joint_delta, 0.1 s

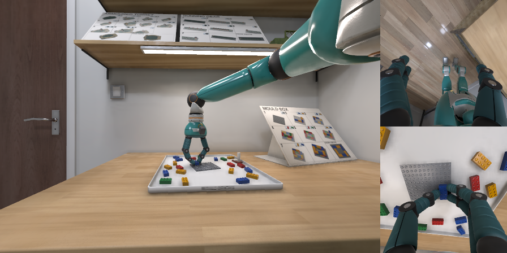R joints 120 97 -105 98 105 -73 -40, 488 -435 30, -1 2 -100, 47 88 2, 12, tips 0 -15 145, 12 13 147, -12 14 146. L joints 138 69 -84 103 -63 95 -26, 470 156 219, 0 0 -100, 0 -100 0, 126, tips 0 75 145, 12 -74 147, -12 -74 147. Torso joints 383. Base. Head -46 0. Camera 158 -65 160, 70 -72 0, -72 -70 0

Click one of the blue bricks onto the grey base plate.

R499500500504499502515488t500505498i500496499m500497499 E501500
